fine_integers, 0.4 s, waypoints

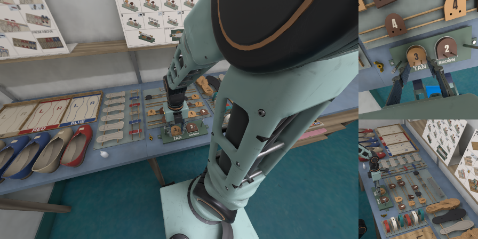R 339 44 40, 0 0 -100, 1 -100 0, 54. Base. Camera -5 116 553, 62 -16 -77, -25 -97 0
33868,4437,4027,-31405,-140,-16,5379,0,0,0

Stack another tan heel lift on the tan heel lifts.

33870,4442,4052,-31408,-133,-11,6879,0,-2,0
